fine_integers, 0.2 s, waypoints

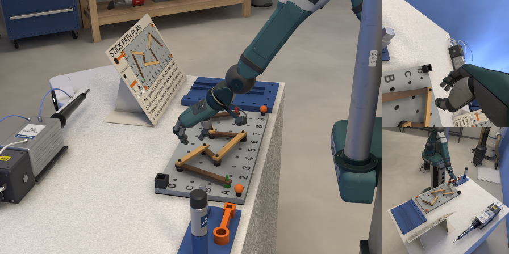R 191 560 1042, 39 11 -92, -27 96 0, 28, tips 15 25 124, 23 69 125, 6 68 125. Base. Camera -1043 378 1774, 86 13 -49, 13 -99 -4
19089,55971,104201,-3721,27071,814,2795,1492,2539,12395,2347,6851,12524,632,6817,12489,0,0,0

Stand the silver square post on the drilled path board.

19063,55926,104176,-3714,27053,805,2809,1504,2511,12399,2346,6899,12515,637,6859,12493,-5166,138,-584
